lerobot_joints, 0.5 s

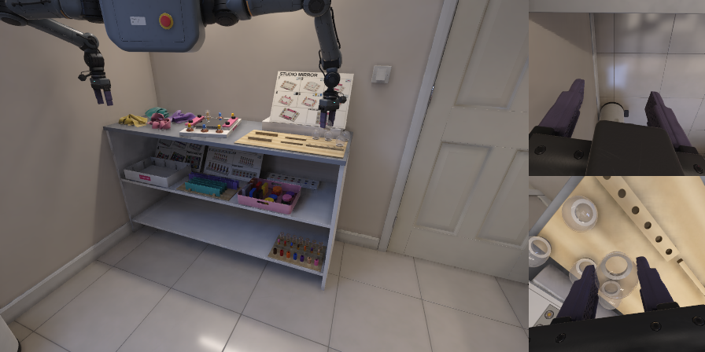R joints 65 109 -115 89 -41 9 36, 112 -706 927, 0 0 -100, -58 81 0, 47. L joints 85 89 -109 121 -69 -12 87, 301 450 991, 0 0 -100, -53 -85 0, 76. Torso joints 712. Base. Camera -1108 -375 1239, 90 -2 -44, -2 -100 1
{"right_j1.pos": 64.6, "right_j2.pos": 109.0, "right_j3.pos": -114.7, "right_j4.pos": 88.9, "right_j5.pos": -41.2, "right_j6.pos": 8.8, "right_j7.pos": 36.4, "right_grip.pos": 50, "left_j1.pos": 85.4, "left_j2.pos": 89.3, "left_j3.pos": -109.3, "left_j4.pos": 120.7, "left_j5.pos": -69.1, "left_j6.pos": -12.0, "left_j7.pos": 87.0, "left_grip.pos": 81, "t1.pos": 711.8, "forward.pos": 0.0, "left.pos": 0.0, "turn_left.pos": 0.0}

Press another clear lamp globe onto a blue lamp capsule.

{"right_j1.pos": 65.4, "right_j2.pos": 110.9, "right_j3.pos": -107.8, "right_j4.pos": 107.6, "right_j5.pos": -48.6, "right_j6.pos": -2.9, "right_j7.pos": 48.4, "right_grip.pos": 39, "left_j1.pos": 85.7, "left_j2.pos": 89.5, "left_j3.pos": -109.0, "left_j4.pos": 120.9, "left_j5.pos": -69.7, "left_j6.pos": -11.9, "left_j7.pos": 87.2, "left_grip.pos": 81, "t1.pos": 709.1, "forward.pos": 0.2, "left.pos": 0.1, "turn_left.pos": 0.0}
